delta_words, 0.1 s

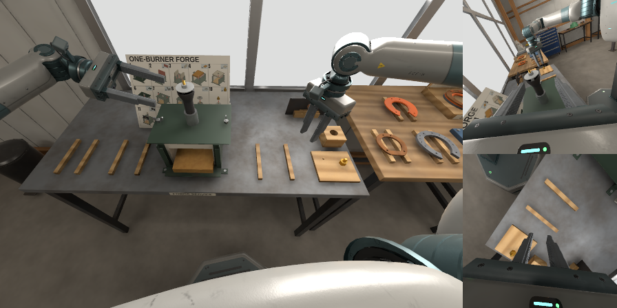R 264 450 422, -1 100 0, -49 0 87, 36. L -217 308 458, 96 27 -6, -12 21 -97, 80. Base. Camera 1348, 0 80 60, 100 0 0

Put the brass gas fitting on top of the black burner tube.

R right 70 down 34 near 10 ccw 9 L right 18 down 13 away 20 tipnear 12 ccw 5 tipright 7 B500500500
